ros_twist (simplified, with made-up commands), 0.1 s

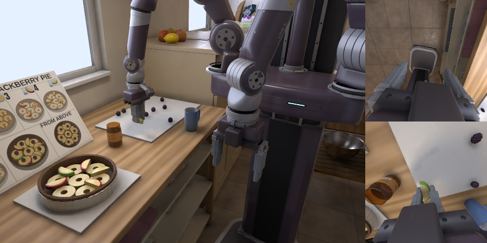R 178 -499 78, -1 -1 -100, -100 -1 1, 21. L 350 2 143, 0 0 -100, 0 -100 0, 94. Base. Camera 849 201 502, -74 -53 -42, -59 81 0

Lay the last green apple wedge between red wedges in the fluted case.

right_twist: {linear: {x: 0.179, y: 0.152, z: 0.006}, angular: {x: 0.00, y: 0.00, z: -0.44}}
right_gripper: {position: 0.016}
left_twist: {linear: {x: 0.000, y: 0.000, z: 0.000}, angular: {x: 0.00, y: 0.00, z: 0.00}}
left_gripper: {position: 0.094}
cmd_vel: {linear: {x: 0.000, y: 0.000}, angular: {z: 0.00}}
